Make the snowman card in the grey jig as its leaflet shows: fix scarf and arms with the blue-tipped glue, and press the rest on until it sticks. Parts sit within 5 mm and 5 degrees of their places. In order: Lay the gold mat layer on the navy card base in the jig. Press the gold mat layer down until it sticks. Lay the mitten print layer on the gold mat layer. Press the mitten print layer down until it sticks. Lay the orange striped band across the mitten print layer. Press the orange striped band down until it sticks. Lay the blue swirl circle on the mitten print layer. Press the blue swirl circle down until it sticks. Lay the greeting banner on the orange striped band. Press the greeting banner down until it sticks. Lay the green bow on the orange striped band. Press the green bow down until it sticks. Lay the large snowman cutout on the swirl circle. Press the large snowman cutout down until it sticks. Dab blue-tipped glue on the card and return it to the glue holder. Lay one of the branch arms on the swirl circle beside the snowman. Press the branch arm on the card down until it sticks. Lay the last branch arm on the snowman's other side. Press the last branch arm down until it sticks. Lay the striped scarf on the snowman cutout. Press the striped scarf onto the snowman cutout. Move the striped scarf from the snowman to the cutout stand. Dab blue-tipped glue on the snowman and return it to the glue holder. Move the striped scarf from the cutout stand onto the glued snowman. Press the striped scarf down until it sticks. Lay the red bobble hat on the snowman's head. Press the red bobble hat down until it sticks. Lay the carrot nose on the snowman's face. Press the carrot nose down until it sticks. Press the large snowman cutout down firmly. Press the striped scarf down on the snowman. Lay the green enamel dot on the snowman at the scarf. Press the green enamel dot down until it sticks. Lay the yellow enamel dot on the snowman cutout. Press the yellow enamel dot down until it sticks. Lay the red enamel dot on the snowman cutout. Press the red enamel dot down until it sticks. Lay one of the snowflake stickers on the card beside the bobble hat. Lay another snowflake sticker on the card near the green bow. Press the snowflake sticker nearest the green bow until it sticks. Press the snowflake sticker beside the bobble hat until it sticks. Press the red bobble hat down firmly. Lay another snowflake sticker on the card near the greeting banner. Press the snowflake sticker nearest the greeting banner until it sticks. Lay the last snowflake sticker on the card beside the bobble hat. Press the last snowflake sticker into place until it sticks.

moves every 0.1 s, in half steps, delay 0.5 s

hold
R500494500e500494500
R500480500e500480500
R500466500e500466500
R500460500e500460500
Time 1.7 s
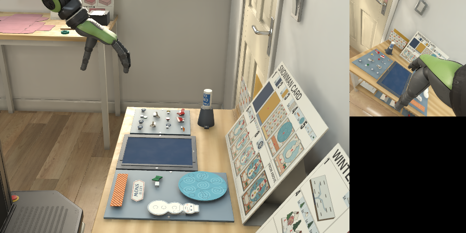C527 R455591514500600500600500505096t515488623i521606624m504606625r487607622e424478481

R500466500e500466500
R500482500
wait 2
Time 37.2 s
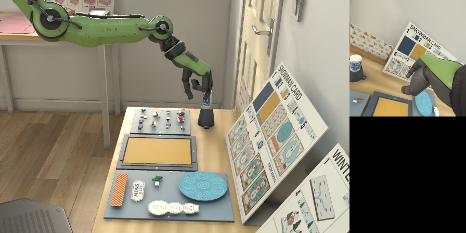C527 R521614522505600497597494478016t515525625i515569626m506543574r490540566e424560509

B552500508
B559500510
R504502504 B563500510
B562500509
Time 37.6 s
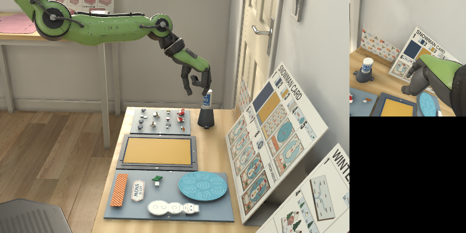C527 R522614528506600497598494481016t515525625i515569626m506543574r490540566e424560512

B558500510
B548500509
B537500507
B522500504
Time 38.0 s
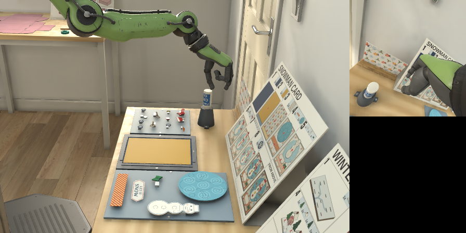C527 R542615543506600497598494483016t515525625i515569626m506543574r490540566e442560523

hold
hold
hold
hold
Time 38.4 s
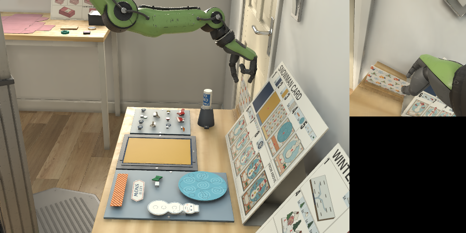C527 R562615559505600497599494485016t515525625i515569626m506543574r490540566e463560537

hold
hold
hold
hold
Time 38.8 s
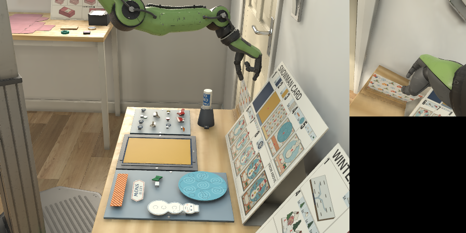C527 R565614561506600497599494486016t515525625i515569626m506543574r490540566e469560541

hold
hold
hold
hold
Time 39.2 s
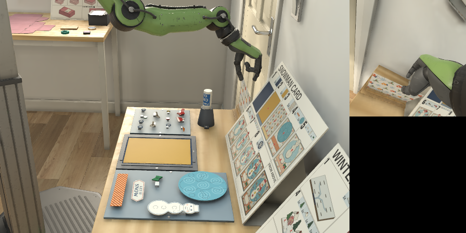C527 R565615561506600497599494486016t515525625i515569626m506543574r490540566e468560541

hold
R496516498502502500500
R496532498504502500500
R496538498
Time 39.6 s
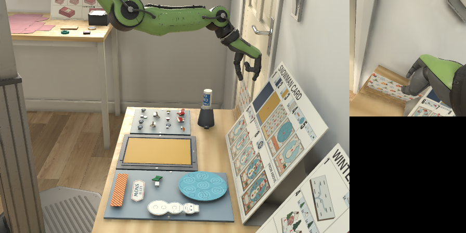C527 R565615561506600497599494486016t515525625i515569626m506543574r490540566e468560540

R498530500502498500500
R498526500
R498522500500498500500
R500514500
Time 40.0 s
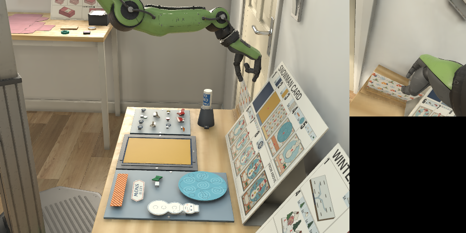C527 R564617561506600498599494485016t515525625i515569626m506543574r490540566e468560541

hold
hold
hold
Rt500506500i500493500
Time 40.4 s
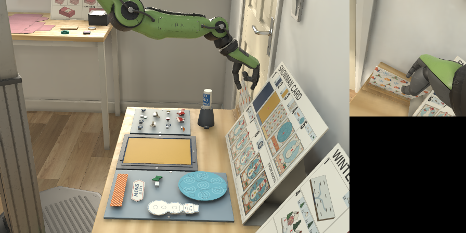C527 R564623561505600499599495486016t515525625i515569626m506543574r490540566e468561542

hold
Ri501493500
Rt500505500i501493500
Rt500505500i501493500
Rt500505500i501493500
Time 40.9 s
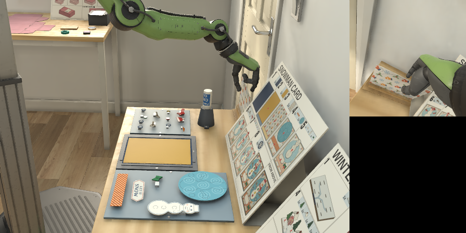C527 R564624561505600499599495486015t515525625i515569626m506543574r490540566e468560543

Rt500505499i501493499
Rt500505500
R500492500t500505500
R500480500500502500500t500500499
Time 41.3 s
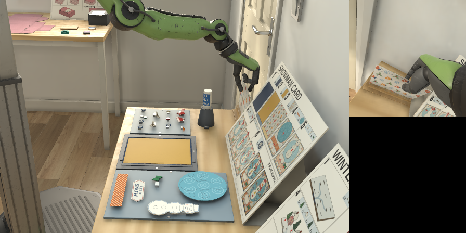C527 R564624561505600499599495486004t515533625i516559626m506543574r490540566e468560542

R500468500500504500500t501504498i501494498m500500499r500500499
R500464500500504500500t501507497i502490497m500500497r500500497
R498466502500504500500i501492497
R498468502500504500500t501508497i501492497m500500497r500500497
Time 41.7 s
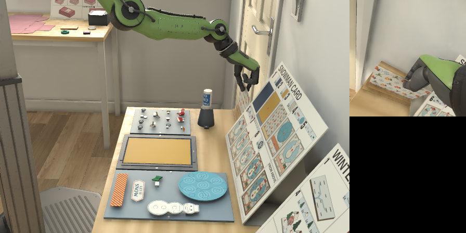C527 R564624560505600499599495486000t515538625i517553626m506543574r490540566e468560542

R500474500t501509497m500500497r500500497
Rm500500497
R500496500t501508498m500500497r500500497
Rm500500497
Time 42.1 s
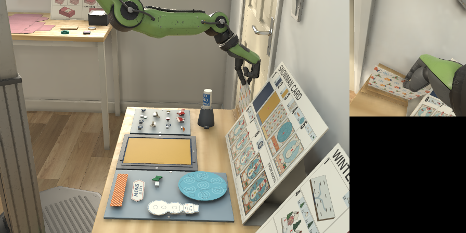C527 R564618560506600499598494484000t515538624i518551625m506543572r490540564e468561541

Rm500500497r500501497
hold
Rm500501497r500501498
hold
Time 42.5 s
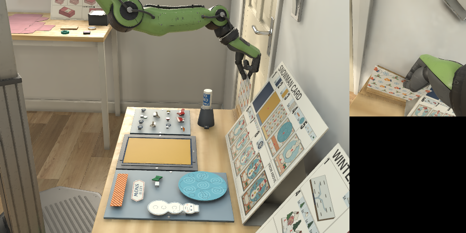C527 R564614560506600499598494482000t515539624i517551625m506543568r490540561e468560540

hold
R490476510502506504500m500501499r500501499
R480448518504514510500
R470424522504522514500
R462414522504526516500
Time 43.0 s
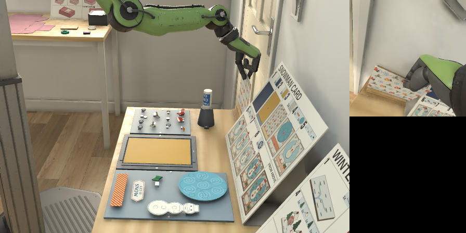C527 R564614560506600499598494482000t515539624i517551625m507544565r490541557e468560540

R454412520506528516500
R450420520506530518500
R444442522508532518500
R442466527510532518500
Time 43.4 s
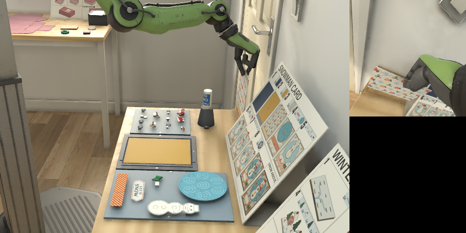C527 R562609562503600500597497478000t515539624i517551625m507545563r490542556e468560540

R440496529510532518500
R440518533512532518500
R438542533512532516500
R438558535512532516500
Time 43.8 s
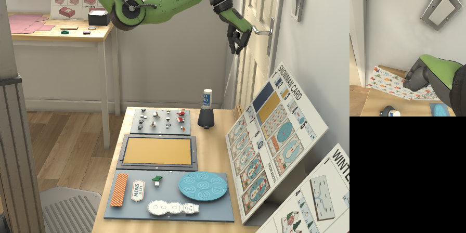C527 R553592566493600504591508459000t515539624i517551625m507545563r490543556e469559541

R438568535510532516500
R438572535510532514500
R434574535510532514500
R432572537508530514500
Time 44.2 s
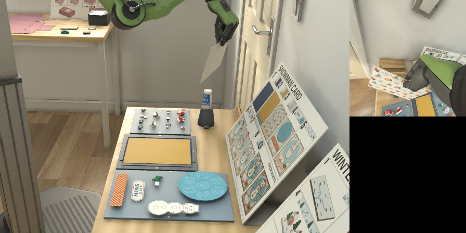C527 R541589572483598515578522441000t515539624i517551625m507545563r490543556e468561545

R430570539508532516500
R430566539506532514500
R438556533506528512500
R450542526504522510500
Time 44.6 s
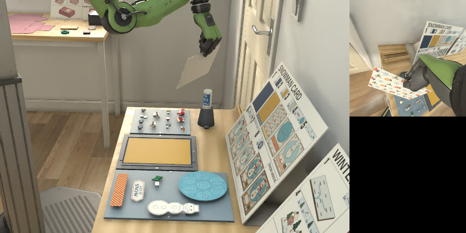C527 R528602580478594527560535428000t515539624i517551625m507545563r490543556e460566549

R472524516502512506500
hold
hold
hold
